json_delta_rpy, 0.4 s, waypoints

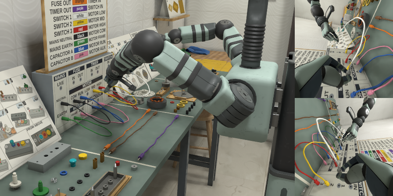R 597 -222 170, 57 7 -82, 19 96 22, 1, tips 12 30 105, 13 50 106, 6 38 53, -8 36 47. L 595 -8 147, 55 -6 -83, -23 95 -22, 2, tips 12 -29 104, 13 -49 105, 5 -38 53, -8 -36 47. Base. Camera -45 1185 566, 34 -88 -32, -93 -37 3

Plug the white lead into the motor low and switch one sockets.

{"right": {"position": {"x": 54.8, "y": -6.2, "z": -24.5}, "rotation": {"roll": 1.4, "pitch": -1.1, "yaw": 11.7}, "grip": 0.00, "thumb": {"thumb_x": 1.4, "thumb_y": 12.7, "thumb_z": -4.1}, "index": {"index_x": 1.7, "index_y": -12.9, "index_z": -4.3}, "middle": {"middle_x": 0.0, "middle_y": 0.0, "middle_z": -0.1}, "ring": {"ring_x": 0.0, "ring_y": 0.0, "ring_z": -0.1}}, "left": {"position": {"x": 54.2, "y": -23.2, "z": -34.3}, "rotation": {"roll": -1.5, "pitch": -1.2, "yaw": -11.1}, "grip": 0.00, "thumb": {"thumb_x": 1.2, "thumb_y": -9.8, "thumb_z": -3.0}, "index": {"index_x": 1.3, "index_y": 9.8, "index_z": -3.3}, "middle": {"middle_x": -0.2, "middle_y": -0.1, "middle_z": 0.7}, "ring": {"ring_x": 0.0, "ring_y": 0.0, "ring_z": -0.1}}}
